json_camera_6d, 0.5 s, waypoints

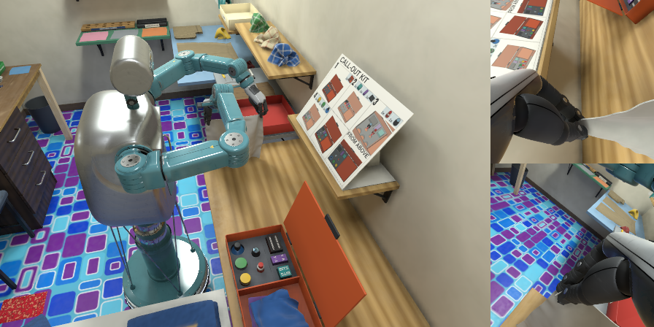R -162 -183 1319, -17 74 65, -31 -66 68, 0, tips 14 40 126, 22 47 125, 8 50 126. L 71 -219 1360, 26 66 71, -64 -43 64, 0, tips 15 -40 125, 22 -50 126, 6 -46 125. Base. Camera 1012, 0 -75 -66
{"right": {"position": [-0.162, -0.183, 1.319], "rotation": [-0.936, 0.081, -0.342, -0.306, -0.663, 0.683], "gripper": 0.000, "thumb": [0.014, 0.040, 0.126], "index": [0.022, 0.047, 0.125], "middle": [0.008, 0.050, 0.126]}, "left": {"position": [0.071, -0.219, 1.360], "rotation": [-0.726, 0.615, -0.309, -0.638, -0.433, 0.637], "gripper": 0.000, "thumb": [0.015, -0.040, 0.125], "index": [0.022, -0.050, 0.126], "middle": [0.006, -0.046, 0.125]}, "base": [0.000, 0.000, 0.000]}

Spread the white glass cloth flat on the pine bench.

{"right": {"position": [-0.152, -0.120, 1.294], "rotation": [-0.938, 0.076, -0.339, -0.306, -0.645, 0.700], "gripper": 0.000, "thumb": [0.019, 0.075, 0.110], "index": [0.018, 0.029, 0.115], "middle": [0.005, 0.038, 0.120]}, "left": {"position": [0.081, -0.157, 1.335], "rotation": [-0.725, 0.612, -0.316, -0.634, -0.415, 0.653], "gripper": 0.000, "thumb": [0.019, -0.073, 0.110], "index": [0.019, -0.029, 0.116], "middle": [0.005, -0.038, 0.120]}, "base": [0.000, 0.000, 0.000]}
